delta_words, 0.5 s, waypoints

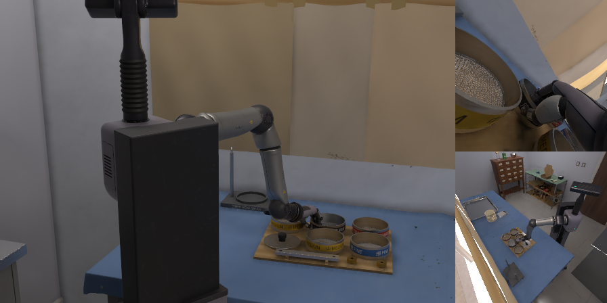R 287 763 1778, 37 89 29, 70 -47 54, 0, tips 13 34 103, 17 48 105, 3 44 104, -11 44 103. Base. Camera 800, 0 27 96, 100 0 0

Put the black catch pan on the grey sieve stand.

R up 39 tipaway 0t502516493i499491496m500496498r501495498 B500500500
